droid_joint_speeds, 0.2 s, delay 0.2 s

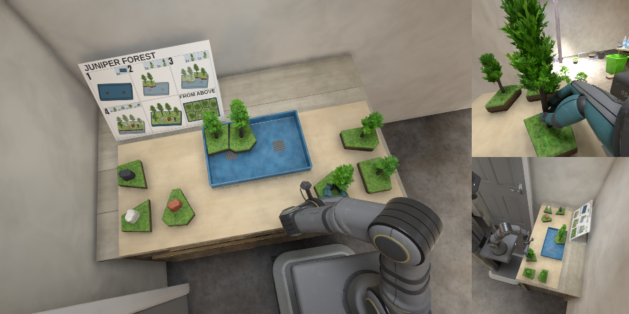R joints -7 27 30 135 106 -79 48, 381 8 84, 72 -33 -60, -42 -91 0, 5, tips 13 30 104, 18 47 106, 3 49 105. Torso joints 499. Base. Camera 181 282 961, 37 1 -93, -15 -99 -7

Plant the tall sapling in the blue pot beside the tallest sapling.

[0.03, -0.17, 0.04, 0.02, 0.09, 0.00, -0.14, 1.00, 0.000, 0.000, 0.000, 0.000, 0.000, 0.000, 0.000, 0.000, 0.000, 0.000, 0.000, 0.000, 0.00]
